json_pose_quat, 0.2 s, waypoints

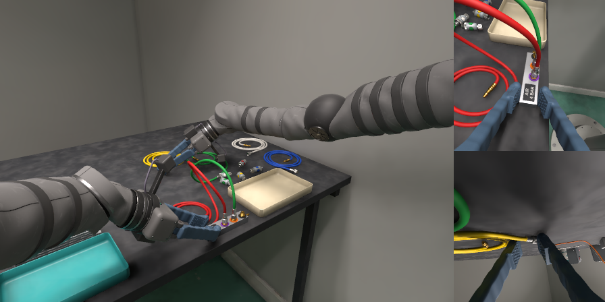R 779 -379 19, 59 56 -58, -69 72 0, 25. L 499 -201 25, -31 -75 -59, -92 38 0, 27. Camera 233 183 396, 46 -80 -39, -86 -50 1
{"right": {"position": [0.779, -0.379, 0.019], "rotation": [0.424, -0.333, 0.825, 0.170], "gripper": 0.025}, "left": {"position": [0.499, -0.201, 0.025], "rotation": [0.376, 0.495, -0.741, 0.255], "gripper": 0.027}}

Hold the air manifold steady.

{"right": {"position": [0.780, -0.374, 0.013], "rotation": [0.422, -0.338, 0.822, 0.176], "gripper": 0.026}, "left": {"position": [0.499, -0.201, 0.024], "rotation": [0.377, 0.496, -0.741, 0.250], "gripper": 0.018}}
